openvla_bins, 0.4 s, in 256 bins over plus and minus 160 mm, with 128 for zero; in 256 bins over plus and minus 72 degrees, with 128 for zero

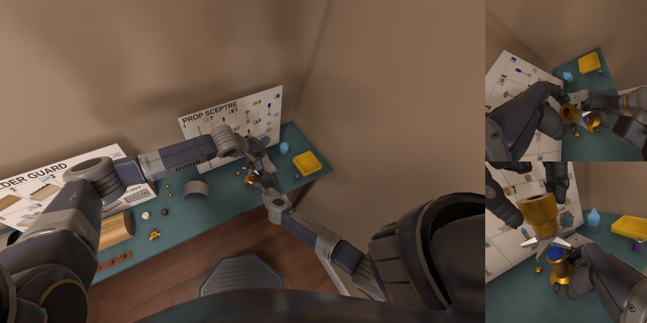R 44 80 845, -60 4 80, 53 -72 44, 29, tips 21 18 125, 18 77 125, 7 45 63, -10 42 56, -22 42 51. L 41 -1 718, 0 54 84, -69 61 -39, 46, tips 15 -16 124, 24 -77 125, 6 -77 126, -10 -40 66, -21 -39 59. Base. Camera 1572, 0 -54 -84

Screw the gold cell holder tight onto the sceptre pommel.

128 128 128 128 128 128 35 128 128 128 128 128 128 128 128 128 128 128 128 128 128 128 128 127 128 128 88 65 122 128 128 128 128 128 128 128 128 128 128 128 128 128 128 128 128 128 128
